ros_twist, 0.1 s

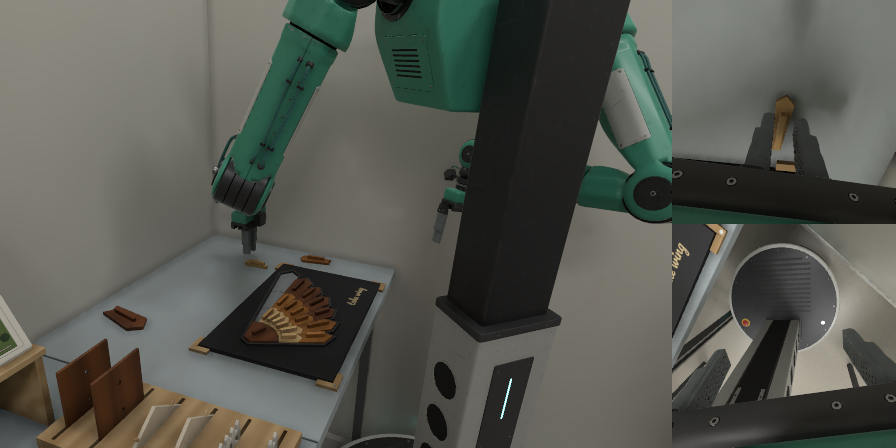R 177 -132 179, -3 15 -99, 12 -98 -16, 110. L 516 310 53, -1 -1 -100, 73 -68 0, 19. Base. Camera -623 543 561, 86 -38 -34, -38 -92 7

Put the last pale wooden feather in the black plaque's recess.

right_twist: {linear: {x: 0.000, y: 0.000, z: 0.000}, angular: {x: 0.00, y: 0.00, z: 0.00}}
right_gripper: {position: 0.110}
left_twist: {linear: {x: 0.001, y: 0.000, z: -0.080}, angular: {x: -0.01, y: 0.01, z: -0.07}}
left_gripper: {position: 0.019}
cmd_vel: {linear: {x: 0.000, y: 0.000}, angular: {z: 0.00}}
